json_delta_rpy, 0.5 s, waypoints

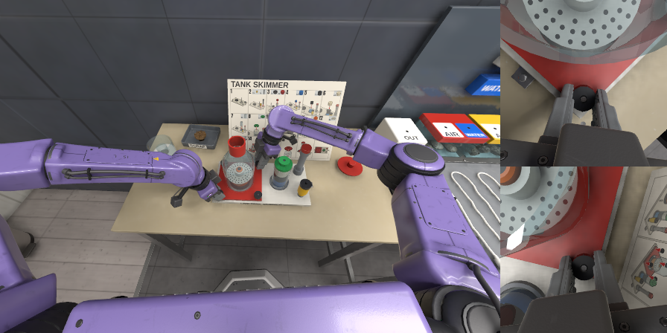R 547 -60 818, -9 30 -95, 95 32 0, 25. L 422 92 820, 15 -27 -95, -88 -48 0, 25. Base. Head -3 54. Camera 124 -3 1383, 59 -3 -81, -5 -100 0

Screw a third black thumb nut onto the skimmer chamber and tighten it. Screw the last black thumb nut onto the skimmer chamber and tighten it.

{"right": {"position": {"x": 0.0, "y": -0.1, "z": 0.9}, "rotation": {"roll": 0.2, "pitch": -0.1, "yaw": -0.7}, "grip": 0.48}, "left": {"position": {"x": -1.0, "y": -1.0, "z": -0.1}, "rotation": {"roll": -0.1, "pitch": -0.1, "yaw": -0.6}, "grip": 0.47}, "base": {"forward": 0.1, "left": 0.0, "turn_left": 0.0}, "head": {"pan": 0.1, "tilt": 0.0}}
